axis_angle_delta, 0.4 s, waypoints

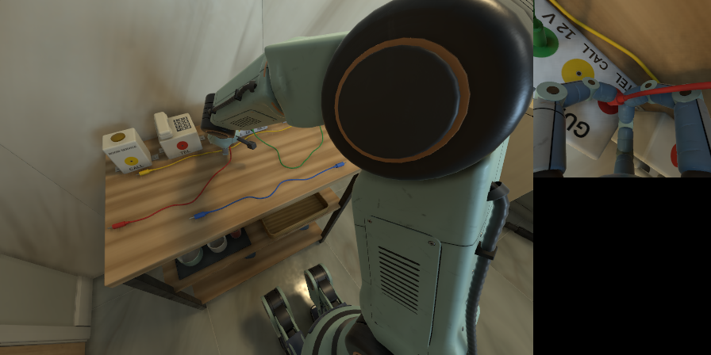R 616 76 34, 65 -12 -75, -11 96 -25, 7, tips 0 -15 132, 8 6 129, -4 8 130. Base. Camera 91 176 460, 56 -28 -78, -44 -90 0

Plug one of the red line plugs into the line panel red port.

position: -0.2 0.1 0.2; rotation: -0.27 -0.94 0.21 0.1; gripper: 1.4; thumb: 0.0 -0.5 0.0; index: 0.4 0.2 0.0; middle: -0.4 0.3 0.0
base: 0.0 0.0 0.0
